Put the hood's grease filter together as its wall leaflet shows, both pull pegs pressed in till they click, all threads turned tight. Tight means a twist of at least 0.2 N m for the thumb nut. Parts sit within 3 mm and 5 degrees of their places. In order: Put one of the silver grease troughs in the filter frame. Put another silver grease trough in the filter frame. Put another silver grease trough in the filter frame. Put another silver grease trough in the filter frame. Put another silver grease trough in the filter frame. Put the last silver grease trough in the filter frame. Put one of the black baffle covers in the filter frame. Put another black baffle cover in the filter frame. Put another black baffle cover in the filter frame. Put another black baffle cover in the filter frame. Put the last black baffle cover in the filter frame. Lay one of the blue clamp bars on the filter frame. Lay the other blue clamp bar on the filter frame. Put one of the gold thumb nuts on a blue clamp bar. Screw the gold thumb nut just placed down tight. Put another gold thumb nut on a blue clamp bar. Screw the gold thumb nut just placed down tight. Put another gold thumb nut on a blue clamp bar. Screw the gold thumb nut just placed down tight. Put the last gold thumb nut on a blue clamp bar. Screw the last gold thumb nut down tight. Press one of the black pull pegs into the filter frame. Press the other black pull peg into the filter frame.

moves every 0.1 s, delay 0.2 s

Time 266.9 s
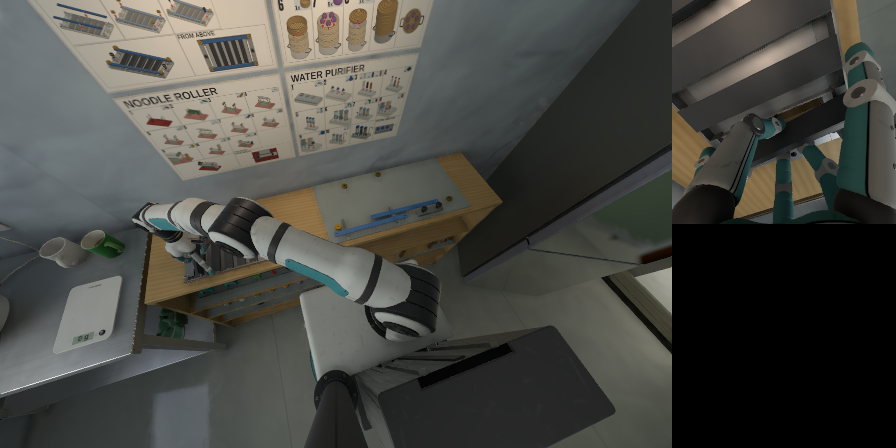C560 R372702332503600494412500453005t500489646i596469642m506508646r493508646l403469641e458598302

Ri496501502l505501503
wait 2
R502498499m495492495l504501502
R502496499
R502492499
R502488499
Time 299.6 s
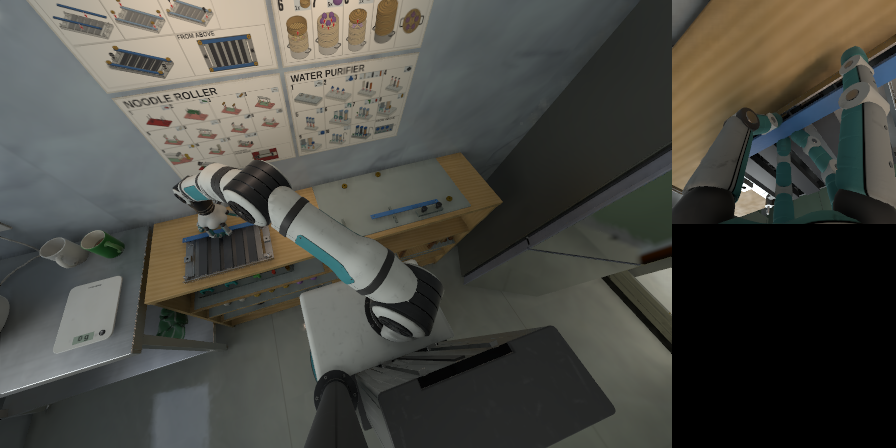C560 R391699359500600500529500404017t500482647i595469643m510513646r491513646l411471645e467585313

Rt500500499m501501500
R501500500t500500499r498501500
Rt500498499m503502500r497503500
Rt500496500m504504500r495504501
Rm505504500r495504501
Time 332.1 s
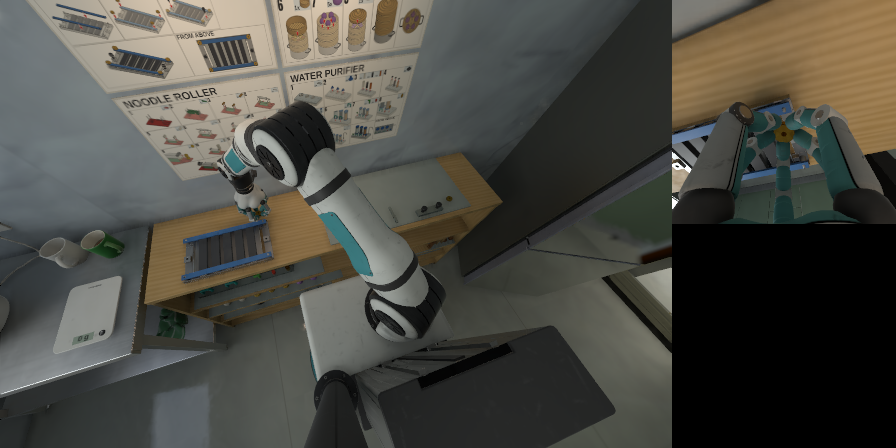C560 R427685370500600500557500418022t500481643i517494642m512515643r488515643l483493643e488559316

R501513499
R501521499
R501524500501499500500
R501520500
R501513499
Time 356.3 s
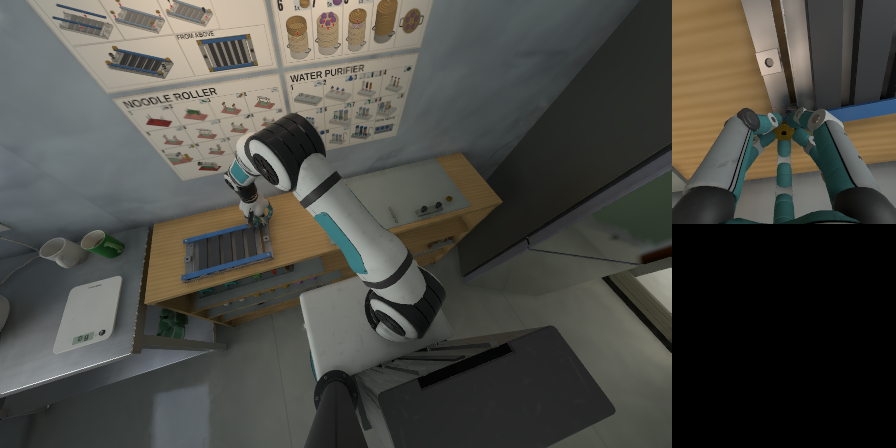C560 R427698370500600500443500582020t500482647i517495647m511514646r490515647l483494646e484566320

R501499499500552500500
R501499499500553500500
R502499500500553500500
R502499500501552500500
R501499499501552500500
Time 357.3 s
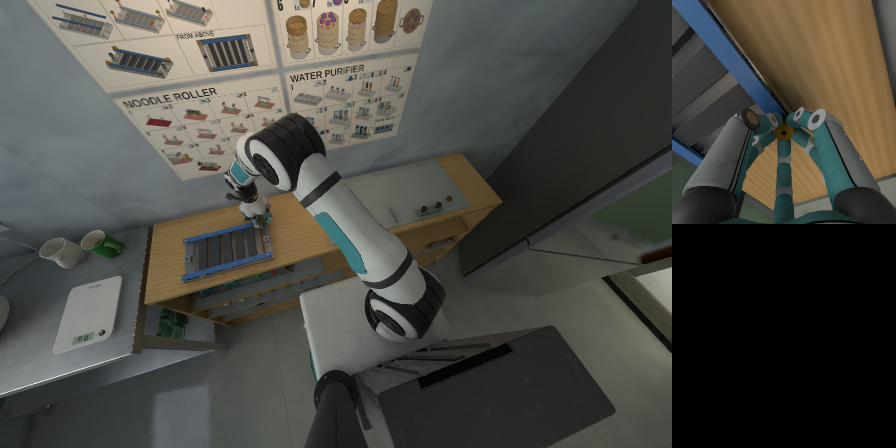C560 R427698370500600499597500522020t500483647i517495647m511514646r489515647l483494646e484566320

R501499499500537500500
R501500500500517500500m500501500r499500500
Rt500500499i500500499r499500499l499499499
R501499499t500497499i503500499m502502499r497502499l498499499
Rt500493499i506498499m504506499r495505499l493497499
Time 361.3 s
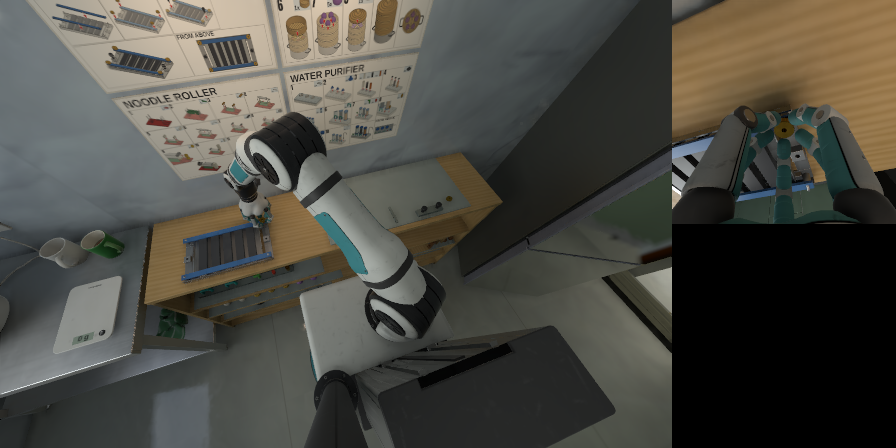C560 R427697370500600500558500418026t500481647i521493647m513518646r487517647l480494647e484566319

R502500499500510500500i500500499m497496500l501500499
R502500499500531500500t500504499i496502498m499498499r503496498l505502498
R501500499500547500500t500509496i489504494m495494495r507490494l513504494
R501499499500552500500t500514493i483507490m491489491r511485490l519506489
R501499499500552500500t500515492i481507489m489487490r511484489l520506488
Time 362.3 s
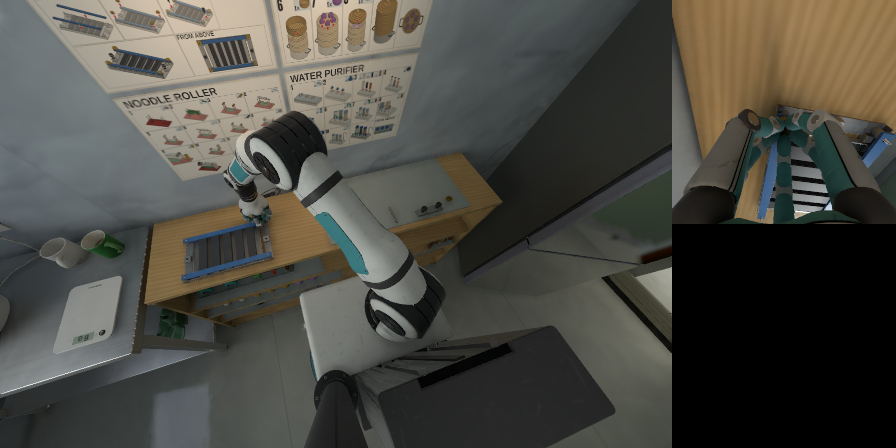C560 R427696370500600500439500421012t500488644i514496645m509512644r491512645l487496645e484565319

R502504499500553500500
R502504499499553500500
R502505499499553500500
R501505499500553500500
R501506498500552500500
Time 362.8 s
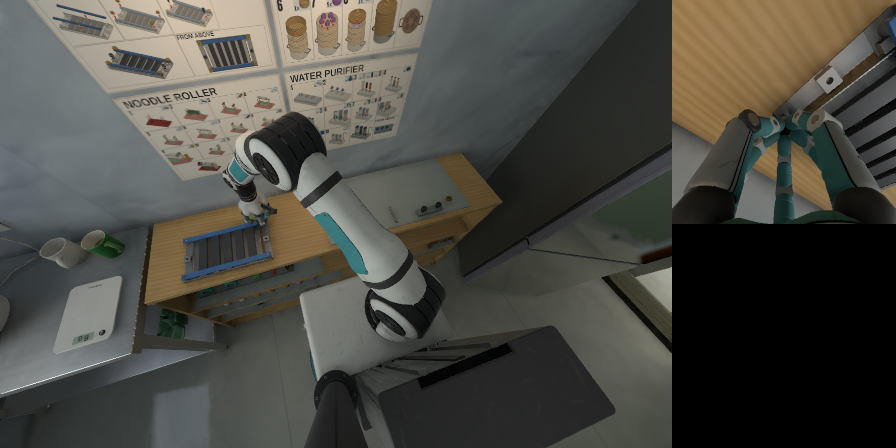C560 R427696370500600500400500497012t500488644i515495645m510512644r492512645l487496645e484565319

R501506498500552500500
R501507499500553500500
R501507499500553500500
R501507499500553501500
R501508499500553501500
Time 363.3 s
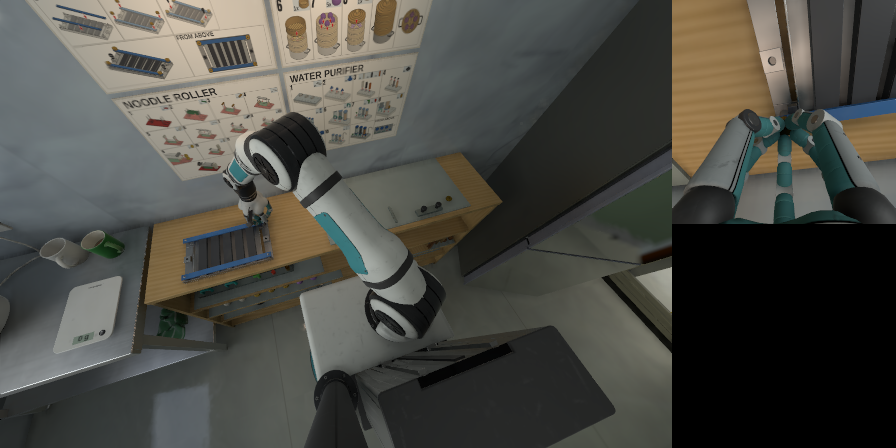C560 R427696370501600500441500581012t500488644i515495645m510512644r492512645l487496645e483566320

R501508499500553500500
R500509499500553500500t500508495m489490492r506486491
R500509499500554500500
R501510500500554500500
R501510500500554500500
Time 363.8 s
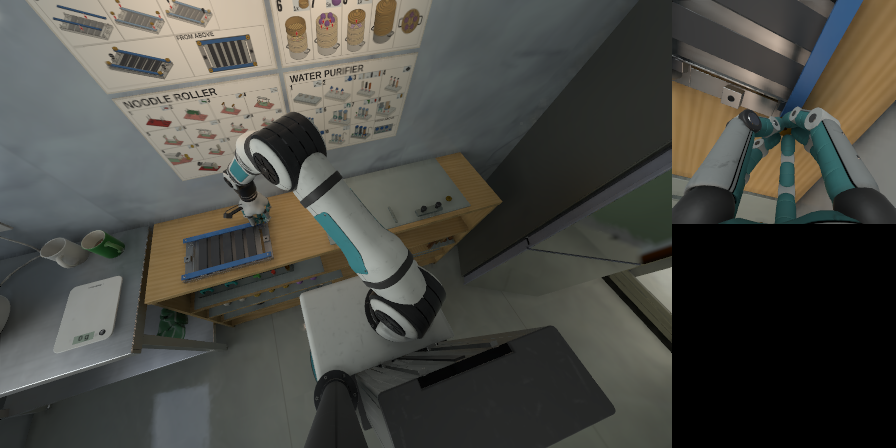C560 R426696370500600500542500591014t500488644i513490645m514508644r497516645l485502645e483566320

R502510500500554500500
R502510500500554500500l517492492
R503510500500554500500
R503510499499552499500
R503510499499536499500
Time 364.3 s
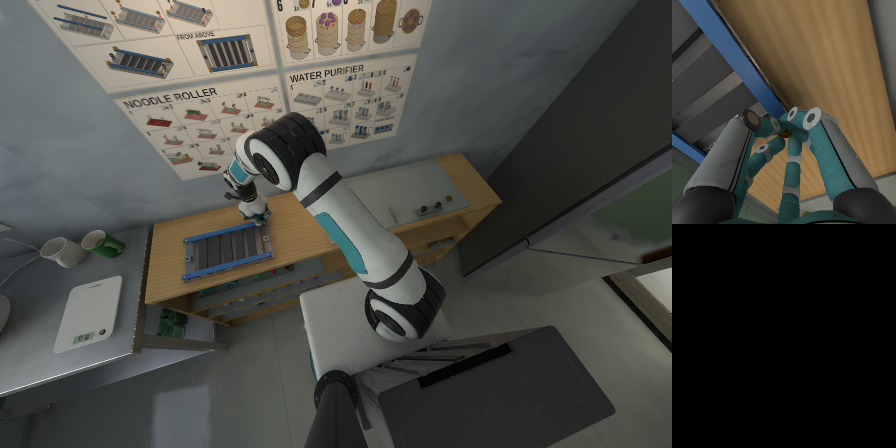C560 R426696370499600500599501515014t500490642i511490644m517502642r506518642l486512642e484566320

R504509499500516499500
hold
R505509499499502498500
hold
Rt500504499i489510493m487500496r492484496l513486496
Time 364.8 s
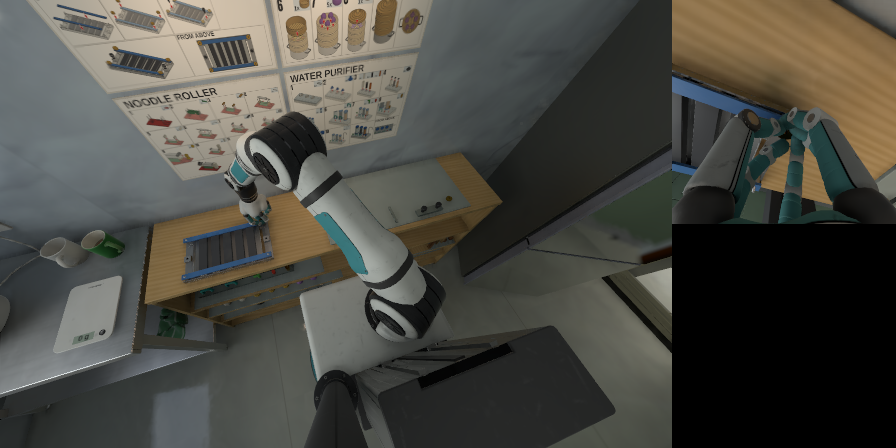C560 R426697370498600501597502474014t500491641i510490644m517500641r510517641l488515640e484565320

R505504499t500501500i493508495m488503497r490487497l509486498
R505499499t500493504i503505500m494510502r485495502l499483503
R507489499499500498500t500486504i512502502m499517504r479503505l490481505
R510478499500498499500t500486504i512499502m501517504r479507506l488482505
R520473502500494499500t500490502i510500502m502513503r487507504l489487503
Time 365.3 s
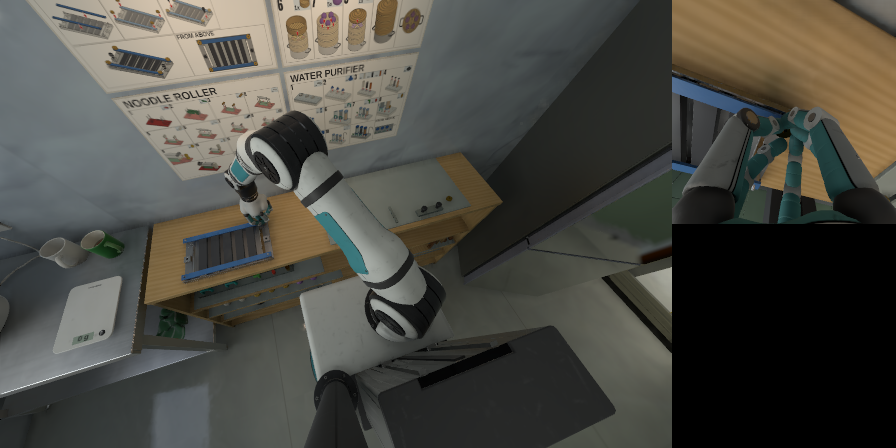C560 R428695370499600500597501474015t500484645i515493644m513509643r498513642l485504643e485564319

R534476505500490499500t500496501m501507502l494494502
R549485508500486500500i502501501m499503501l498497501
R561494509500482500500
R568499510500479500500r500501500
R570500510500479499500
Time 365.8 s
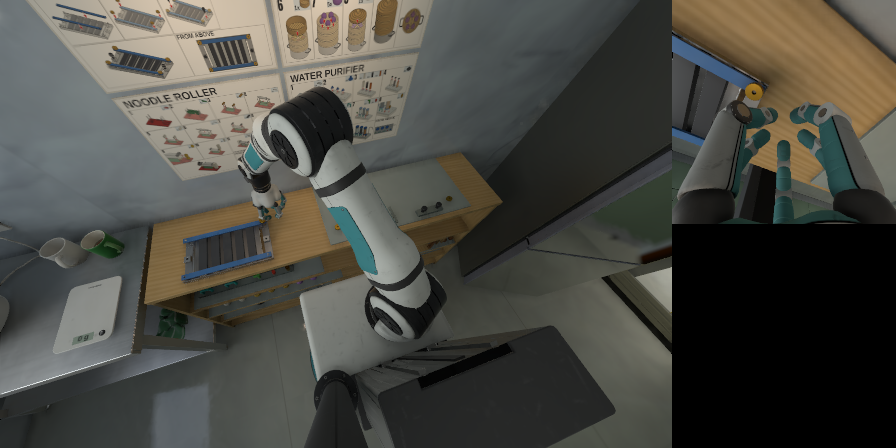C560 R444686372499600500600501491035t500474647i524492646m515521646r485520646l475492647e494555317

R571500510500479499500
R571500510500478499500
R570500510500478500500
R570500510500478499500
R570500511500478499500
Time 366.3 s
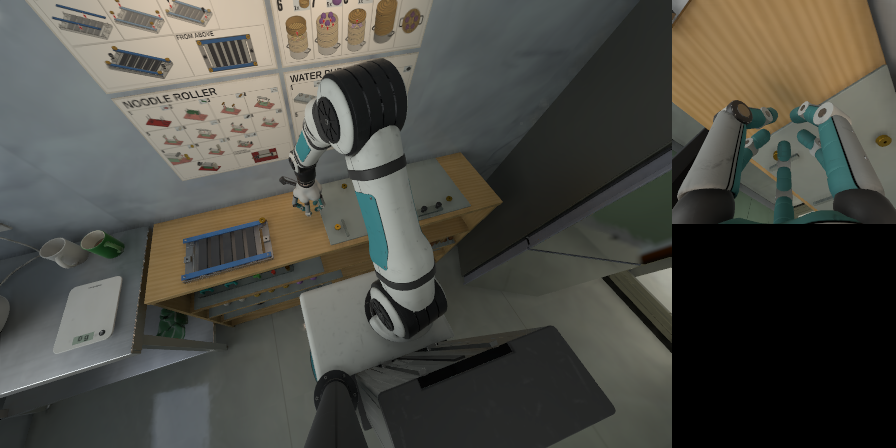C560 R485686378499600500594501534035t500474647i524492647m515521646r485521646l475492647e515545319

R570500510500479499500
R571500510500479499500
R571500511501478499500
R570501511501478499500
R570501511500478499500
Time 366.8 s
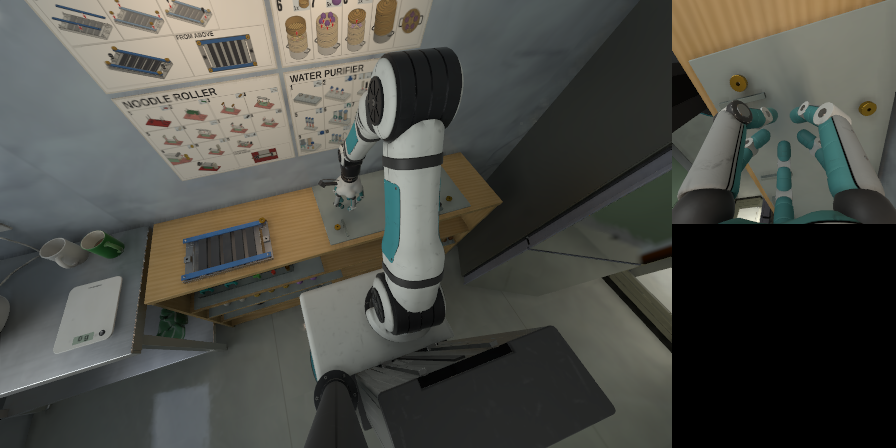C560 R522687383499600500573501568035t500474647i524492647m515521646r485521646l475492647e531544321

R570500511500478499500
R571500511500478499500
R571500511500479499500
R570500511500479499500
R570500511500478499500
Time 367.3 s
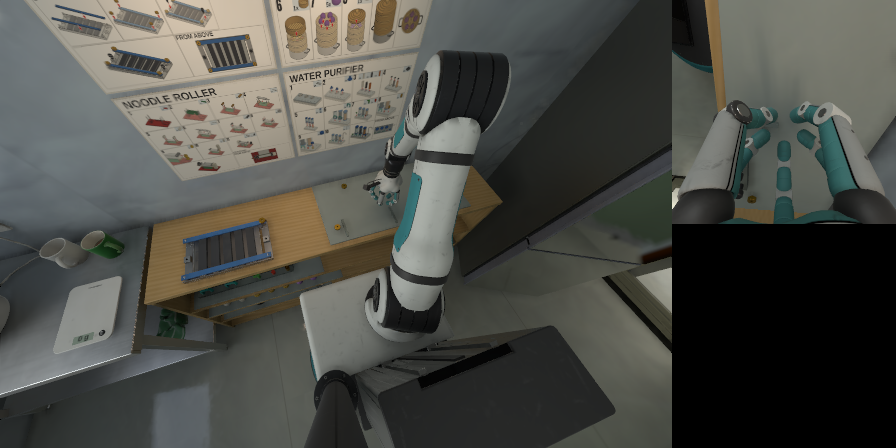C560 R556687388499600500544501590035t500474647i524492647m515521646r485521646l475492647e544545323

R570501511500478499500
R570501511501478499500
R570500511501478499500
R570500511500479499500
R569500511500479499500
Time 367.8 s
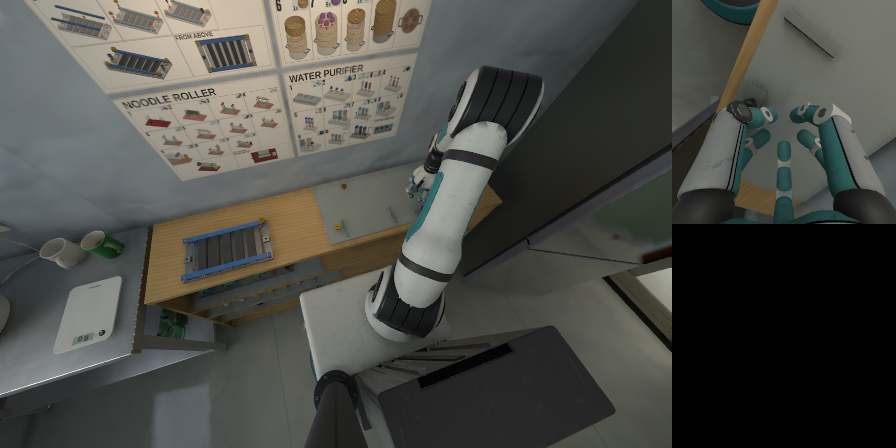C560 R594688393499600500505500600035t500474647i524492647m515521646r485521646l475492647e562552327

R563500510500480499500
R555499508500483499500
R540499506501487499500
R525499504501492499500
R512499501500496499500
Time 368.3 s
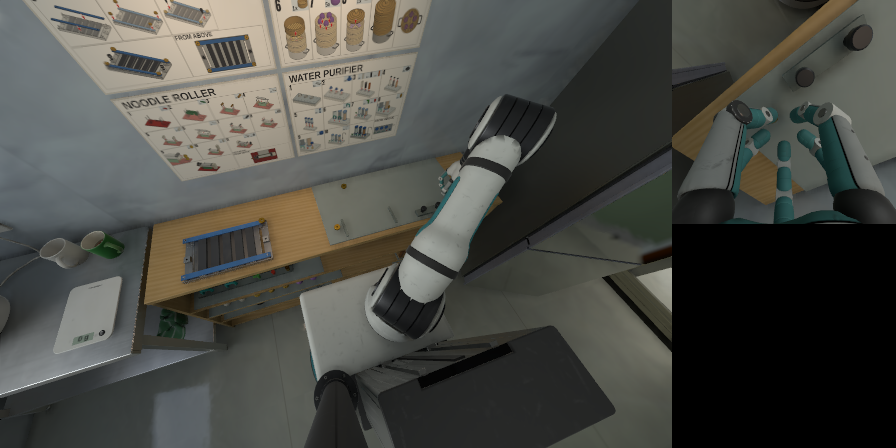C560 R628688398499600500468500595035t500474647i524492647m515521646r485521646l475492647e579567330

R504499500
hold
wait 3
R498499499
R497499499
hold
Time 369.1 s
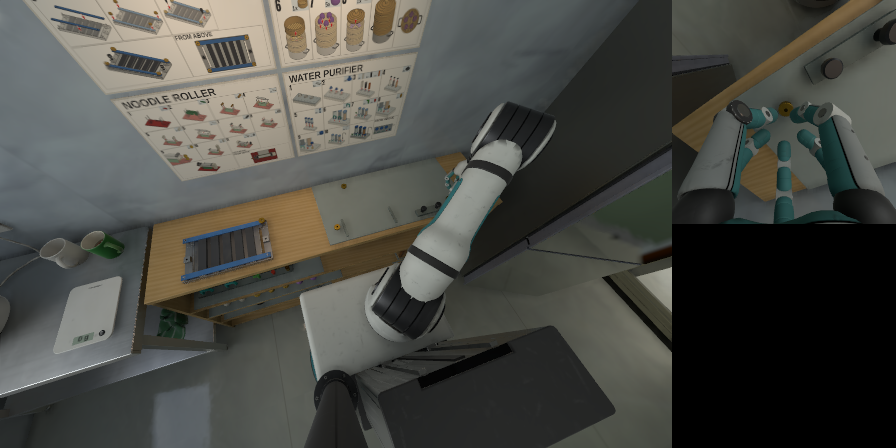C560 R632688399500600499465501594035t500474647i524492647m515521646r485521646l475492647e581569331

hold
R499505499501499500500
R499512498501498500500
R499521498500497500500
R499526499500497500500
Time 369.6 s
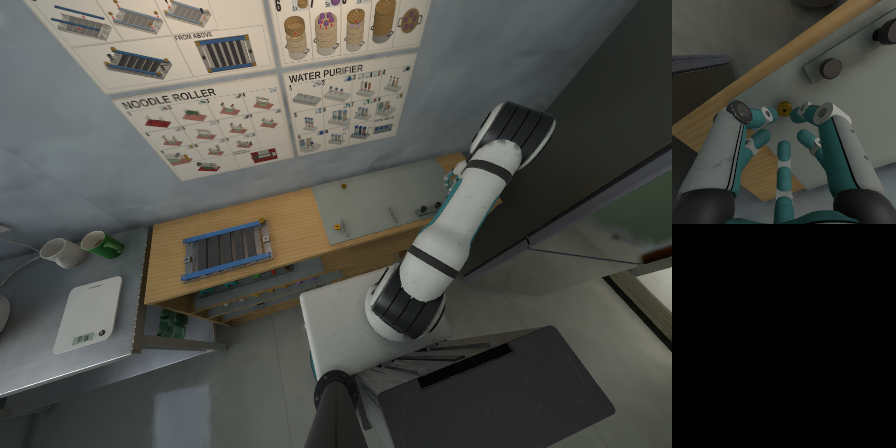C560 R631689399500600500464500593035t500474647i524492647m515521646r485521646l475492647e581569331

R499524499500497500500
R499518499
R499511499
R499506499
hold
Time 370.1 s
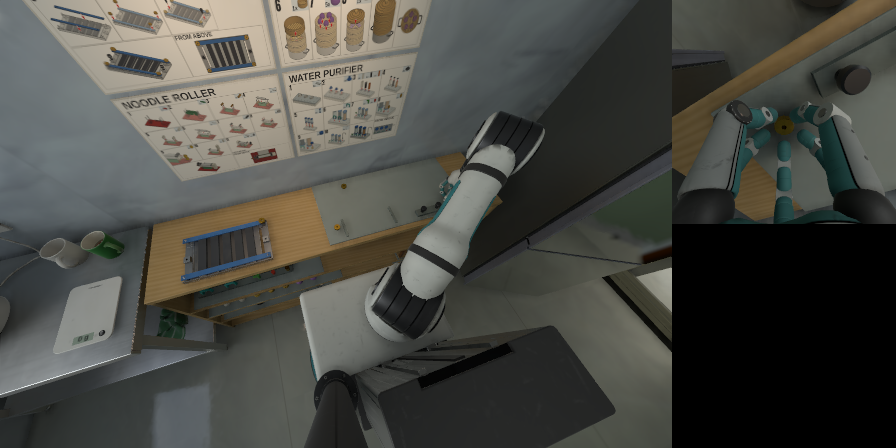C560 R631701399500600500460500592035t500474647i524492647m515521646r485521646l475492647e583576334

hold
hold
Rt500503500i496501500m498497500r502498500l504501500
Rt500505500i495502500m498496500r502496500l505502500
Rt500505500i495502500m497496500r502496500l505502500
Rt500505500i495502500m497496500r503496500l505502500
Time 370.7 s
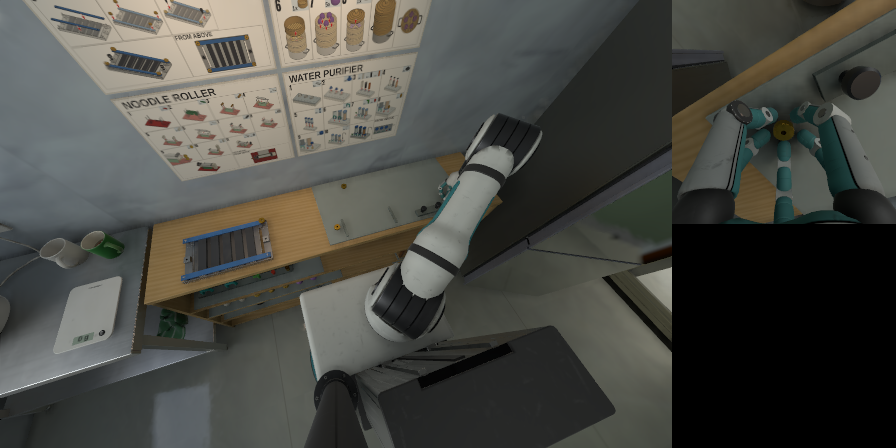C560 R631703399500600500460500592033t500476647i523492647m514520647r486520646l477492647e584577335

Rt500505500i495502500m497496500r503496500l505502500
Rt500505500i494502500m497496500r503496500l506502500
Rt500501500i498501499m499499500r501499500l502501499
R499500499t500505497i491503495m495493496r505494496l509503495
Rt500510494i484505490m491487491r509488491l516505490
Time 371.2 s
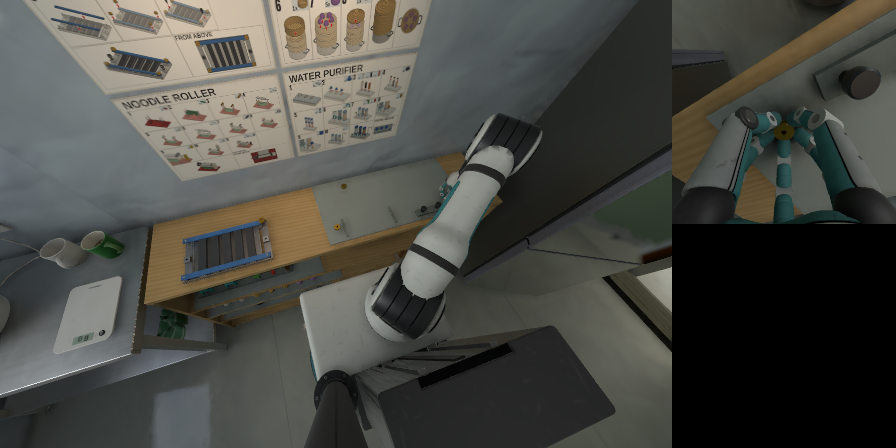C560 R631703399500600500460500592023t500481647i518494648m511516647r488516647l481494648e584577335

Rt500513492i480506488m489484488r511485489l520506488
R499498499
R500494499
R500487499m490485490
R499479498i482507489l519505489
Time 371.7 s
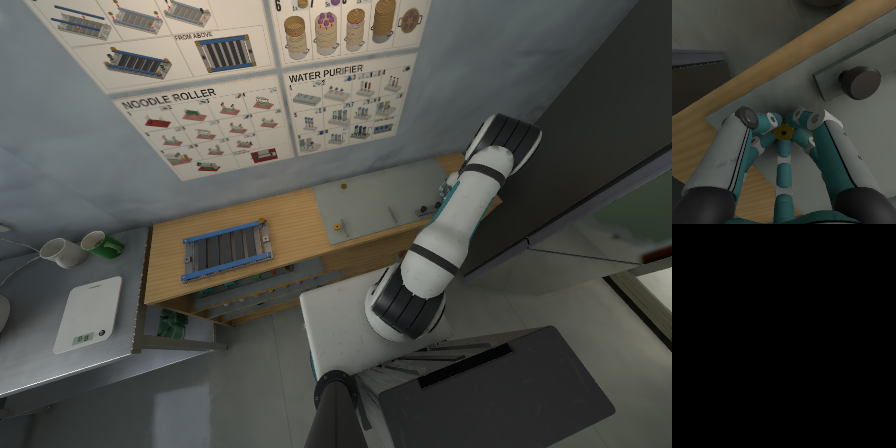C560 R631703399500600500460500592020t500482646i517494647m510515646r490515646l482495647e584577335

R496472497500498500500
R490468496500495500500
R479470492500490500500
R466477487500483500500
R453486482500476500500
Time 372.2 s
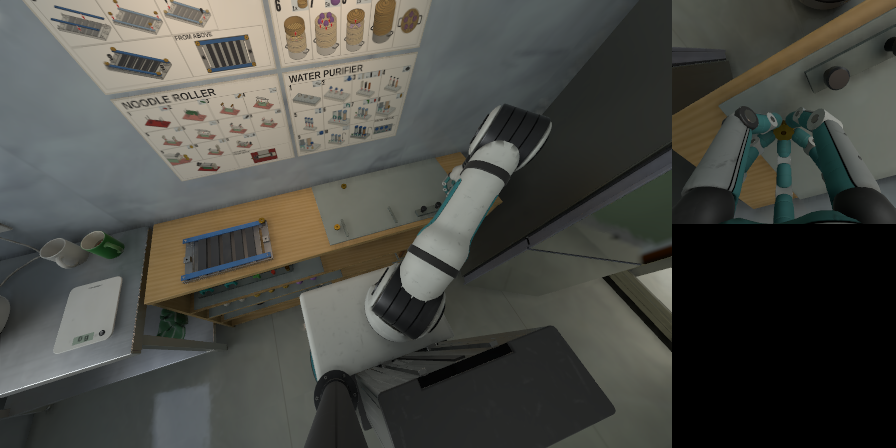C560 R628690398500600500455500589020t500482646i517494647m510515646r490514646l482495647e579566330

R443493479500470500500
R437497477500467501500
R435498476500467501500
R435498475500467500500m491485491r509486491l519504489
R435498475499466500500
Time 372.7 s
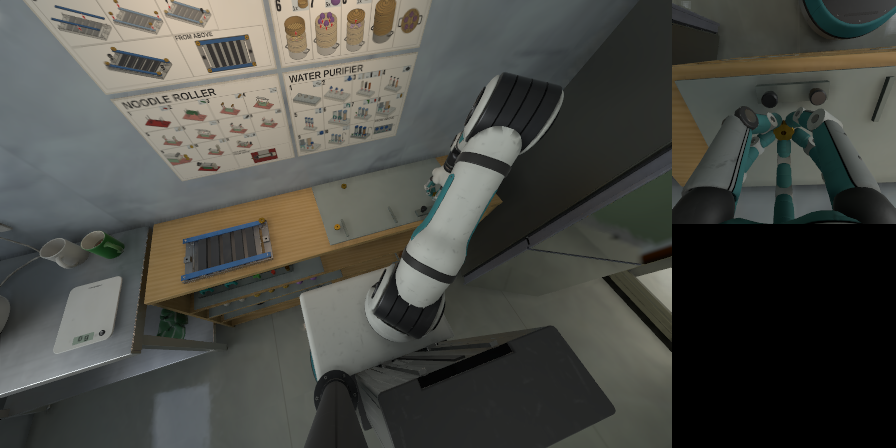C560 R600685388500600500417500556020t500482646i517494647m510515646r490514646l482495647e564550323

R435499476499466501500
R436499476500467501500
R436499476500467501500
R436498476500466501500
R436499476500466501500
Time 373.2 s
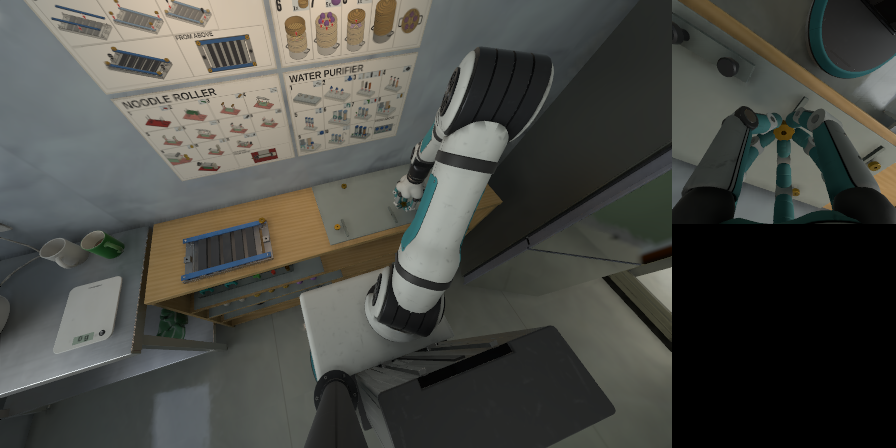C560 R569685378501600500400501503020t500482646i517494647m510515646r489514646l483494647e551542317

R436499476500467501500m492484490
R436499477500467501500
R436499477499466501500
R436499477499466501500
R436499476500467501500
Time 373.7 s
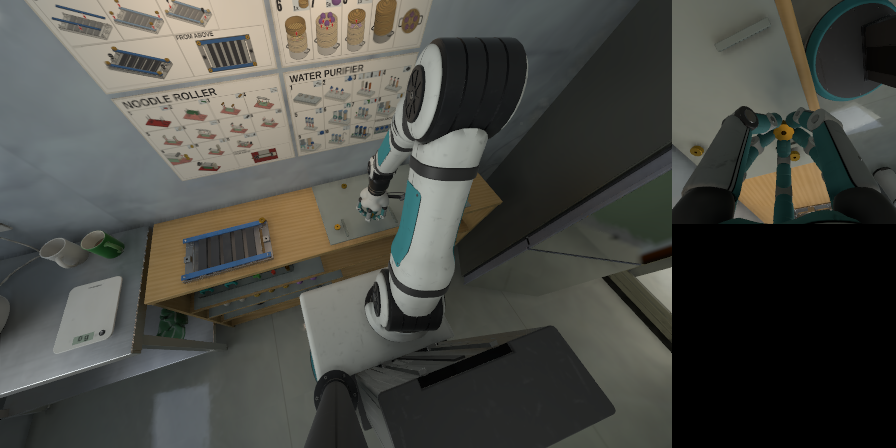C560 R530685364501600500421501438020t500482646i517494647m511514646r489514646l483494647e533536309

R436498477500467501500
R436498477500466501500
R435499477499466501500
R435499477499467501500
R435499478499467502500
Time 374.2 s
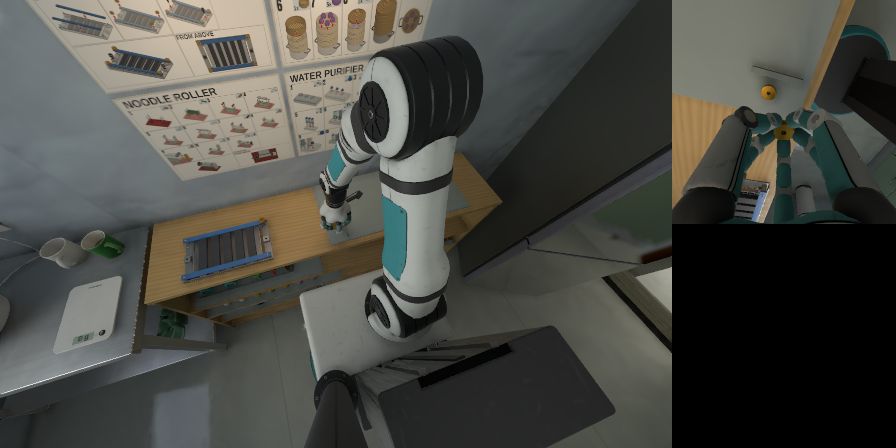C560 R496685352501600501474501404020t500482646i517494647m511514646r489514646l483494647e519536303

R436499477499467502500
R436498477500467501500
R435498477500466501500
R439498479499468501500
R446499482499473501500
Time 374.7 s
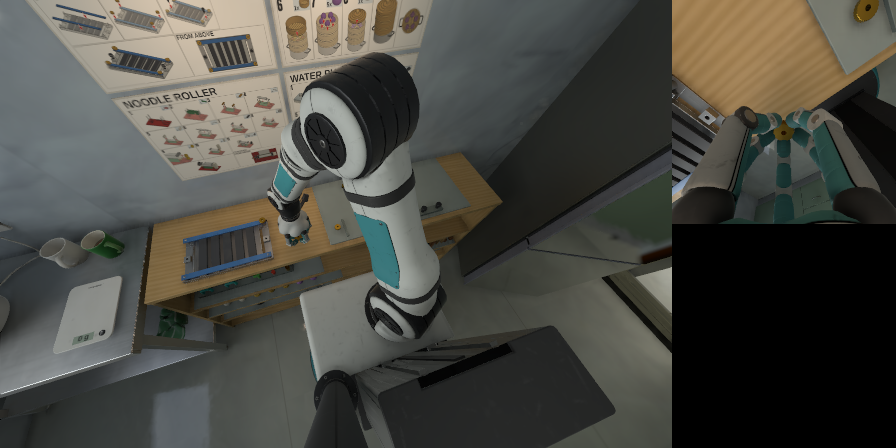C560 R461684340501600501535500406020t500482646i517494647m511514646r489514646l483494647e504540300

R458499486499479501500
R472499490499485501500
R485498495500492501500
R495498498
R500499499500500501500
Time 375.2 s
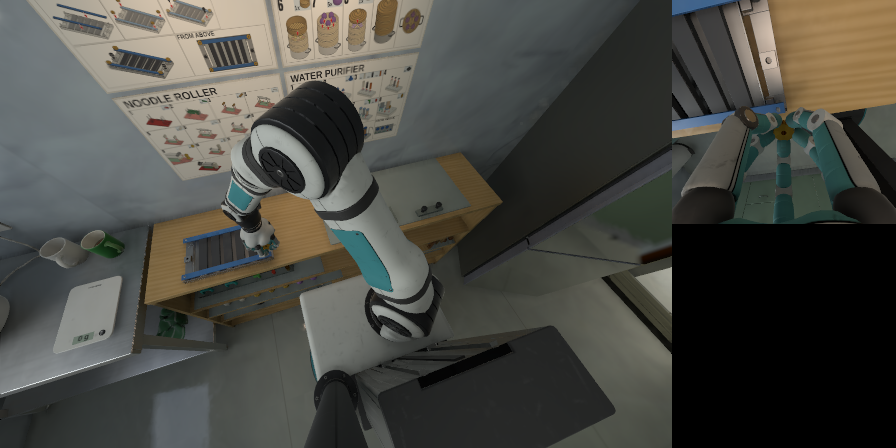C560 R438685333501600500570499429020t500482646i517494647m511514646r489514646l483494647e495544298

R501499500
hold
R501502500t500512494i481508488m490485490r510487491
R501509500
R502516500
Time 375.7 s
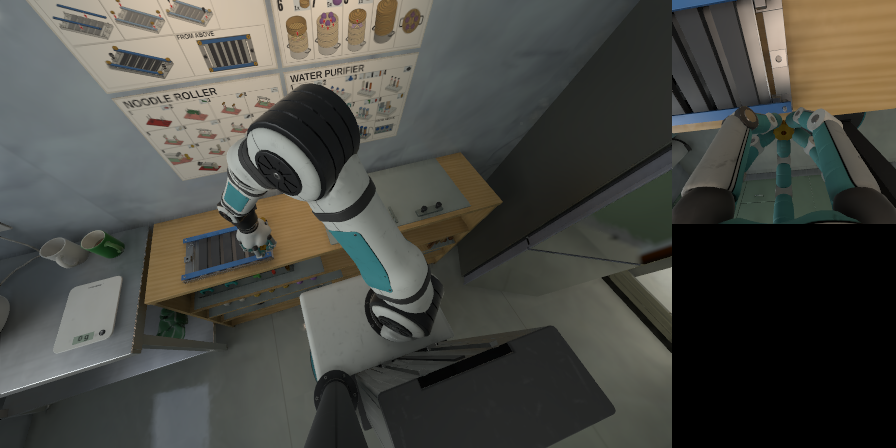C560 R437684332500600500571500429020t500482646i517494647m511514646r489514646l483494647e494544298

R502523500500499501500
R502522500
R502517500
R502510500
R502506499
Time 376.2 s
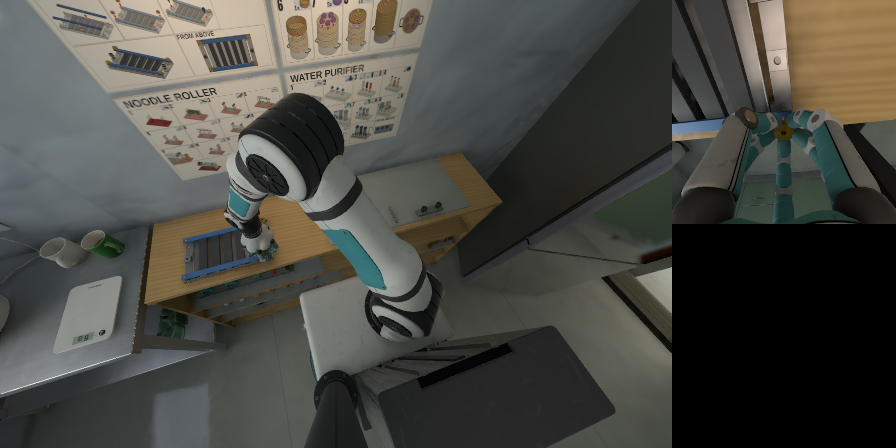C560 R438695333500600500571500430020t500482646i517495647m510515646r489514646l483494647e489550302

Ri481507488m491484489r509487491
hold
R500500500
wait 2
R500499500500521500500
R500499500500543500500
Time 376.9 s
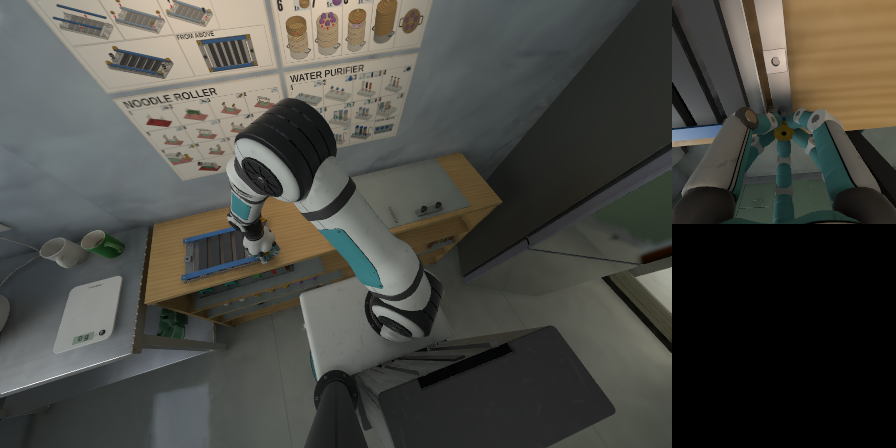C560 R438697333500600500571500430020t500482646i517495647m510515646r489515646l483494647e488551302

R500499500500552500500
R501499500500553500500
R500499500500553500500
R500499500500553500500
R500499500500553500500
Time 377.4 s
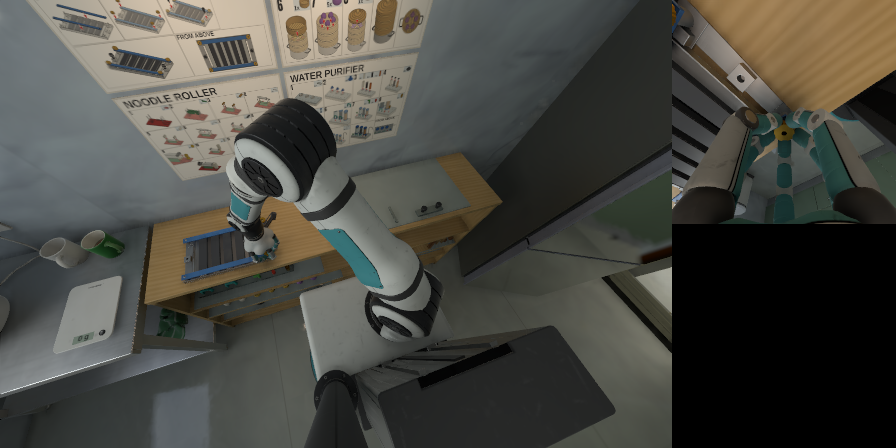C560 R438697333500600500500500400020t500483646i517494647m511515646r490515646l483494647e488551302

R500499500500553500500
R500499500500553500500r508485491
R500499500500553501500
R500499500500553501500
R500499500500553500500
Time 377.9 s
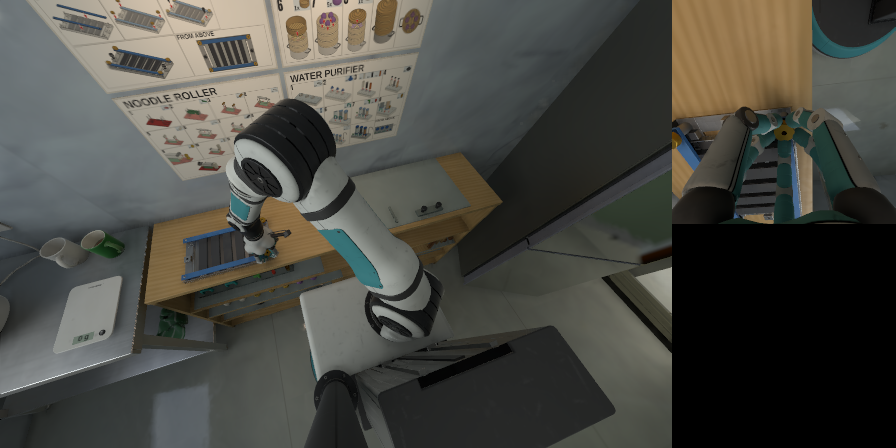C560 R438697333500600500417500444020t500482646i517494647m511515646r490515646l483494647e488551302

R500499500500553500500
R500499500500553500500i482509488
R500499500500553500500
R500499500500553500500
R500499500500553501500
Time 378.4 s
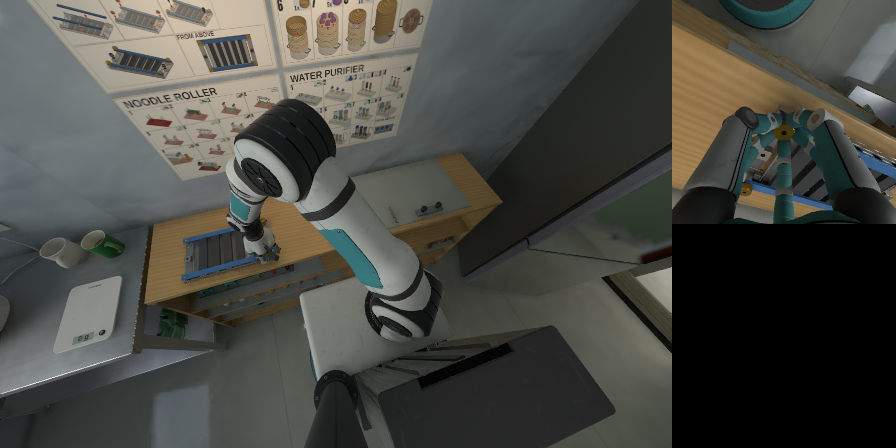C560 R438697333500600500404500527020t500482646i517494647m511514646r490514646l483494647e488551302

R500499500501553501500
R501499500500553500500
R501499500500552500500
R501500500500552500500
R501499500500553500500
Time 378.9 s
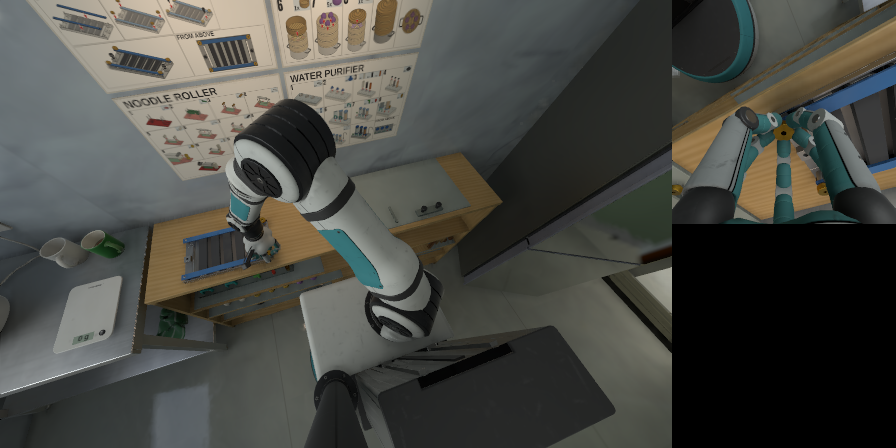C560 R438697333500600500479501598020t500482646i517495646m510515646r489514646l483494647e488551302

R501499500500553500500
R501500500501552500500i482508489m492484490l518506489
R501499500501552500500
R501499500500552501500
R501500500500553501500
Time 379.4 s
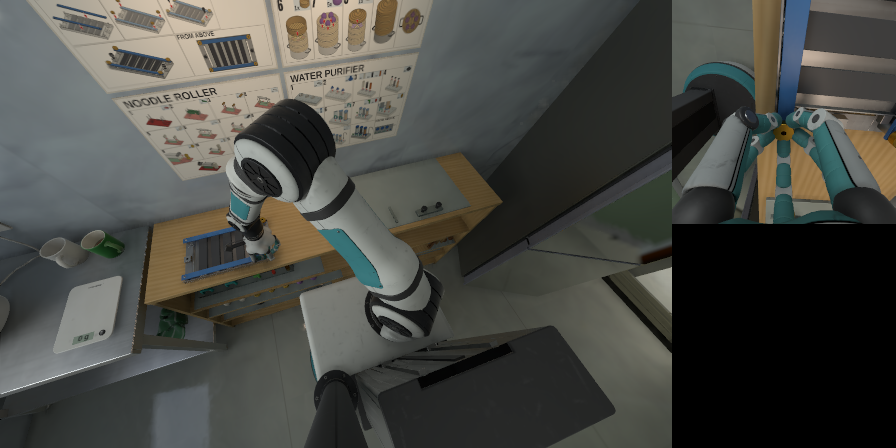C560 R438697333501600500569500573020t500482646i517495646m511514646r489514646l482494647e488551302

R501500500500553500500t500507497i490504495m495491495r505492496l511503495
R500500499500552499500t500501500i499500500m499499500r501499500l501500500
R500500499500547500500t500499500i501500500m500501500r499500500l500499500
R501500500501528500500l499499500
R501500500500510500500t500499499i500500499m500500499r499500499
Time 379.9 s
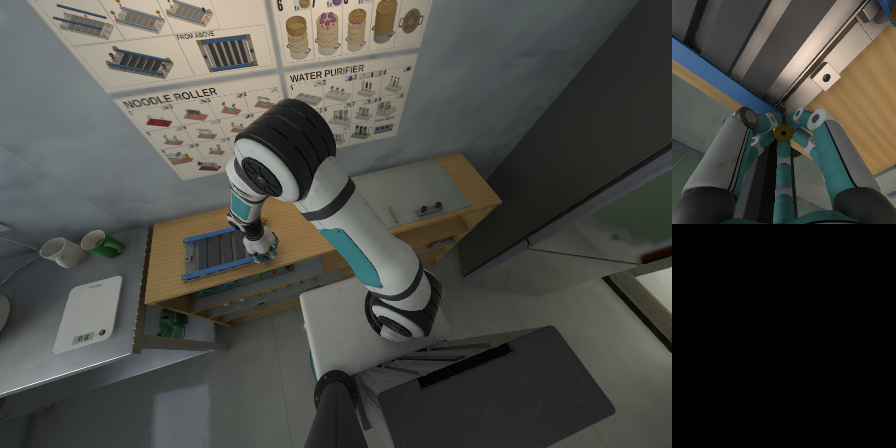C560 R438697333500600499600500493021t500482647i517494647m511515647r489515647l482495647e487551303

Rt500499499i501500499m501500499l499500499
Rt500495500i504499499m503503499r497503499l496499499
Rt500494501i508498500m504506500r496505500l495498500
Ri506498501r496505500
R502499499m502503501r498502501
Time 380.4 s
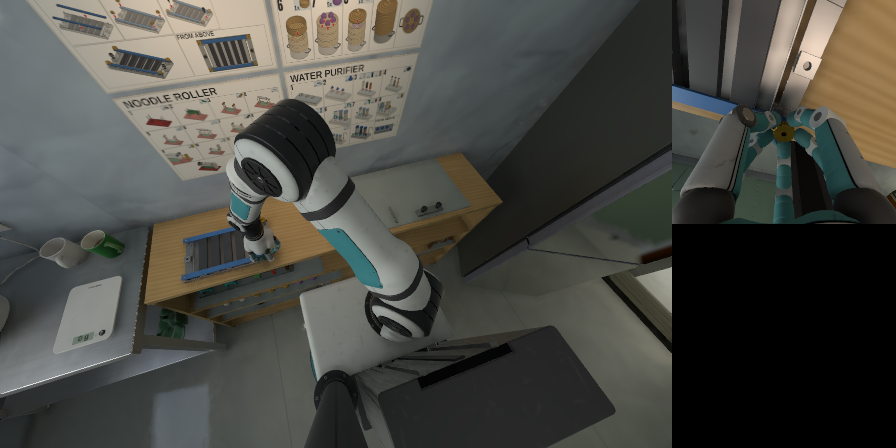C560 R438698333500600499595500468028t500478646i520494646m513518646r487518646l479493646e488551302

R503499499t500499500m500500501l499500500
hold
Rr501500500
hold
hold
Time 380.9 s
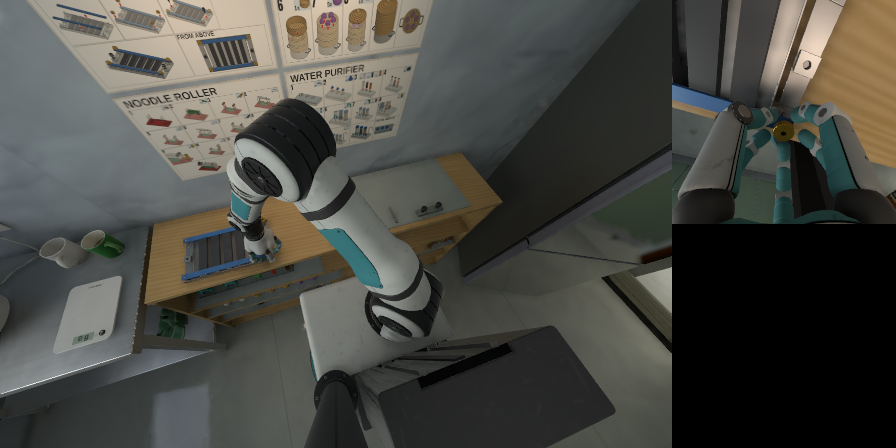C560 R438698333500600499595500469036t500474647i525492647m515521647r484521647l476492647e488551302

R502499499501487500500
R501499499501466500500
R501499499500452500500
R501499500500448500500
R501499500500448500500
R501499499500447500500
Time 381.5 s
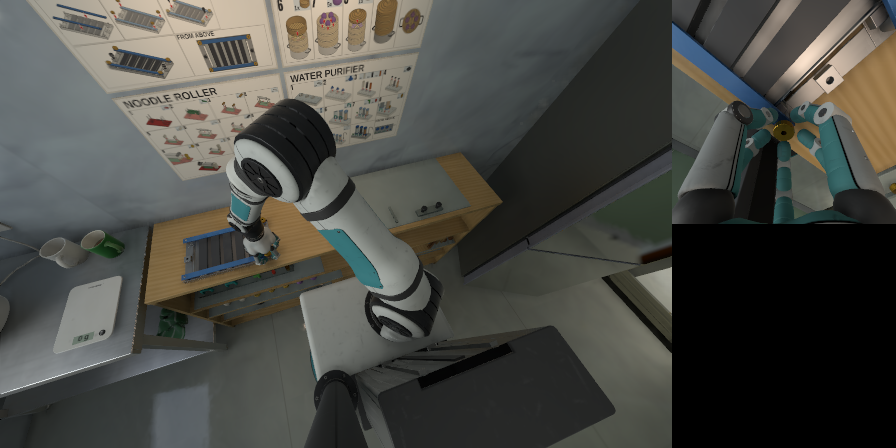C560 R438698333500600500596500530036t500474647i525492647m515521647r485522647l476492647e488551302

R501499499500447500500
R501499499500448500500
R501499499500448500500
R501499499500448500500
R501498500500448500500
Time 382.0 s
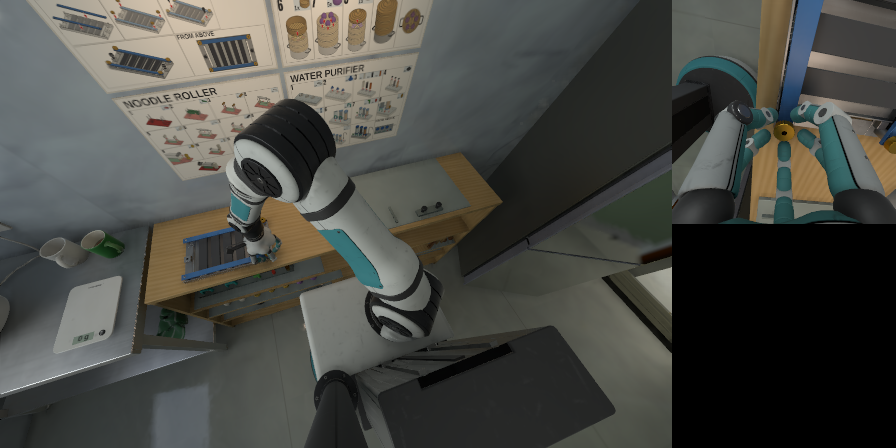C560 R438698332500600500529500596036t500474647i525492647m515521647r485522647l476492647e488551302

R502498500500448500500
R502499500500448500500
R501499499500447500500
R501499499500447500500
R501499499500448500500
